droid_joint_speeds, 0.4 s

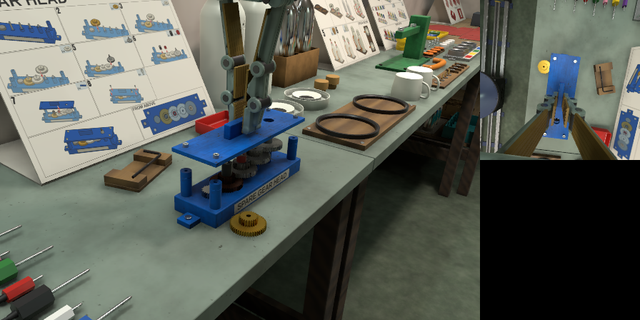R joints -20 56 95 0 29 -71, 815 286 123, 1 0 -100, 100 2 1, 11. Torso joints 233. Base. Camera 464 774 331, 53 -73 -42, -80 -60 4

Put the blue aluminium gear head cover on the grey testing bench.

[-0.06, -0.05, -0.07, 0.02, 0.13, -0.37, 1.00, 0.000, 0.000, 0.000, 0.000]
